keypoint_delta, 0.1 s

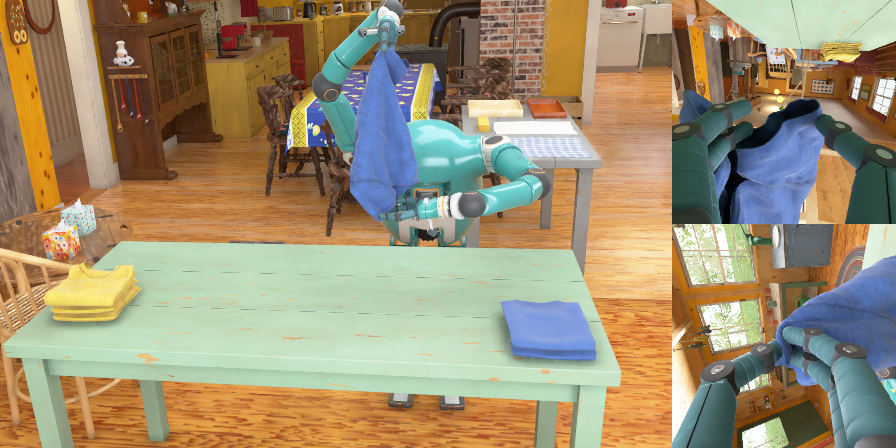R 118 236 1896, -14 37 -92, 5 93 36, 0, tips 0 -5 142, 12 7 144, -12 6 144. L 115 662 1836, -94 15 32, -33 0 -95, 60, tips 0 39 145, 12 -38 147, -12 -38 147. Base. Camera 1661, -2 35 94, 100 4 0

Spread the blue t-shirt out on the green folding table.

R500500500t500514493i500487494m500487494 L487500504499500496502500505t500500500i500500500m500500500
